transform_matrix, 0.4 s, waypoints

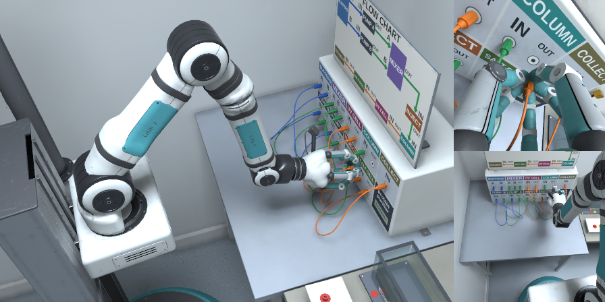R 670 -28 166, 95 -13 -29, -20 -96 -21, 6, tips 0 -13 143, 12 -5 143, 6 9 143, -6 8 142, -11 -4 143. Camera 163 -771 1170, 16 68 -72, 94 -33 -10
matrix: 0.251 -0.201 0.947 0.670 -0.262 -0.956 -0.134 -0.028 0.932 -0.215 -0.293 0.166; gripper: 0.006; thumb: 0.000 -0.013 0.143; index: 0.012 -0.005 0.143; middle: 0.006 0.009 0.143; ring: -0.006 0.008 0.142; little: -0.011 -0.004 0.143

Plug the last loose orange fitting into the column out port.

matrix: 0.193 -0.163 0.968 0.686 -0.321 -0.942 -0.094 -0.030 0.927 -0.292 -0.234 0.164; gripper: 0.000; thumb: 0.000 -0.003 0.137; index: -0.003 0.001 0.133; middle: -0.003 -0.004 0.133; ring: 0.001 -0.003 0.134; little: 0.003 0.001 0.134
